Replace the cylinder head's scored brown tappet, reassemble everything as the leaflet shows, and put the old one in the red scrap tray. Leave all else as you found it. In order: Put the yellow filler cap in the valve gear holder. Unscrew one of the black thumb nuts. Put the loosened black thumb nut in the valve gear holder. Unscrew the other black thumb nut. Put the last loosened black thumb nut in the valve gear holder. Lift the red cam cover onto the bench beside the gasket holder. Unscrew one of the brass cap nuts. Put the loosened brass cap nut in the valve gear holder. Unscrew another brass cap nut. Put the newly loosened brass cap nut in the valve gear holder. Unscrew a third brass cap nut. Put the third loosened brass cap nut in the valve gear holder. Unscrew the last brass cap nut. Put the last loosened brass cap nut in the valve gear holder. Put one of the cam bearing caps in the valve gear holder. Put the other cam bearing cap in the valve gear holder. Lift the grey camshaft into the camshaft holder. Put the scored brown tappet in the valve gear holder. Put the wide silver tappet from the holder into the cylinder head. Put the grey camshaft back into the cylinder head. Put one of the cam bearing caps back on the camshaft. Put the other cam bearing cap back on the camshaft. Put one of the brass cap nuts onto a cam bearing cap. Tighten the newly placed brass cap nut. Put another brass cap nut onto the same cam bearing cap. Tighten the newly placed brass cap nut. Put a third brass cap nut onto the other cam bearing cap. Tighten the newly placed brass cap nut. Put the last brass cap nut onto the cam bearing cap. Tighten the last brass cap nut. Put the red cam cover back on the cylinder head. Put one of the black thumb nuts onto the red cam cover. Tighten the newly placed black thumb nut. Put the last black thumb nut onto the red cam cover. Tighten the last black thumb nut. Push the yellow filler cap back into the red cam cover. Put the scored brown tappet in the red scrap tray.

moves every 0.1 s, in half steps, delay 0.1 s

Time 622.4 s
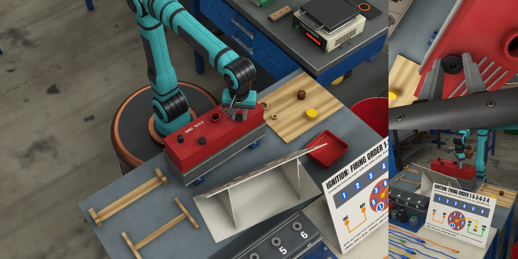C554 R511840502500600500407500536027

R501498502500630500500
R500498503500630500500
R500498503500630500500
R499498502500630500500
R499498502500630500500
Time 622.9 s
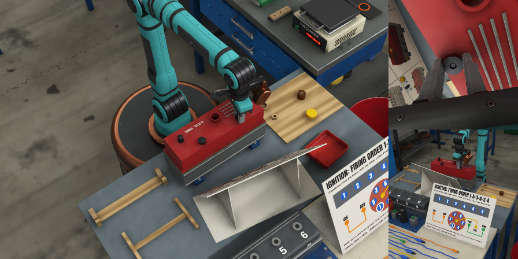C554 R511840502500600500473500596027

R500498502500630500500
R500498502500630500500
R499498503500630500500
R499498503500630500500
R500498503500630500500
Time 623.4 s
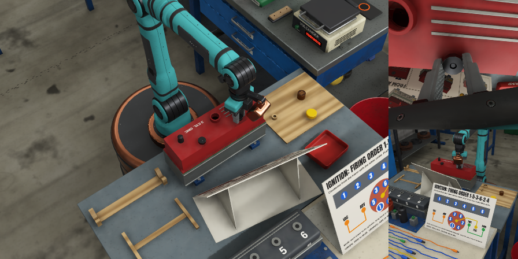C554 R511840501500600500569500572027

R501498503500628500500
R500498504500628500500
R499498504500630500500
R500498504500630498500
R501498504500630498500
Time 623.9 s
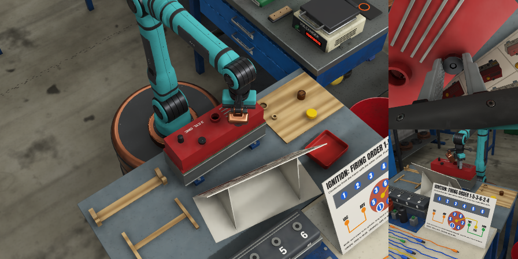C554 R511840501500600500595500469027

R502498504500630500500
R501498504500630500500
R500498503500630500500
R501498503501630498500
R501498503501630498500
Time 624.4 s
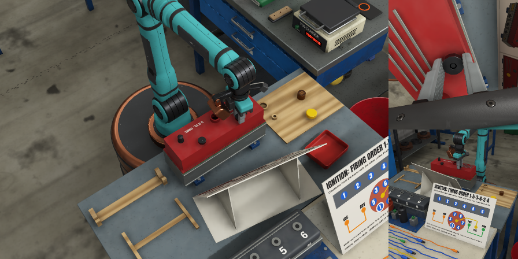C554 R510840501500600500522500402026

R502498502500628498500
R500498502500622500500
R501498502500584500500
hold
hold
